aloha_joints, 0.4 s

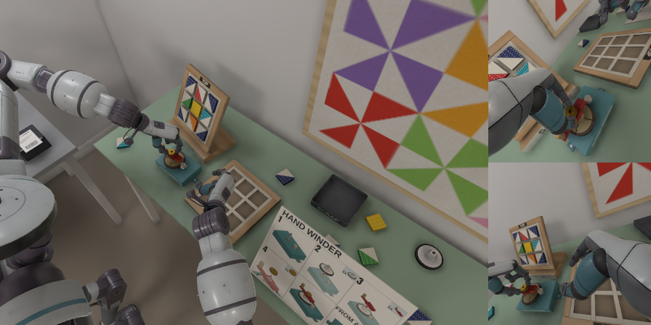R joints 108 59 -68 130 62 -42 95, 657 -10 178, -5 82 -57, 100 6 0, 27, tips 22 25 153, 22 91 155, 9 55 93. L joints -5 115 40 131 75 -47 47, 630 239 105, 0 0 -100, -93 37 0, 11, tips 20 -36 153, 23 -79 155, 9 -56 78. Torso joints 292. Base. Camera 423 -568 1099, 33 48 -81, 80 -60 -2
[-0.083, 1.999, 0.700, 2.290, 1.315, -0.822, 0.826, 0.10, 0.020, -0.036, 0.153, 0.023, -0.079, 0.155, 0.009, -0.056, 0.078, 1.881, 1.023, -1.188, 2.267, 1.086, -0.737, 1.658, 0.23, 0.022, 0.025, 0.153, 0.022, 0.091, 0.155, 0.009, 0.055, 0.093, 0.292, 0.000, 0.000, 0.000]

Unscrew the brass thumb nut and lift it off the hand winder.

[-0.230, 2.117, 0.882, 2.360, 1.111, -1.287, 1.659, 0.00, 0.025, -0.051, 0.149, 0.025, -0.065, 0.151, 0.009, -0.056, 0.078, 1.881, 1.025, -1.188, 2.267, 1.088, -0.736, 1.657, 0.23, 0.022, 0.025, 0.153, 0.022, 0.092, 0.155, 0.009, 0.055, 0.092, 0.292, 0.000, 0.000, 0.000]
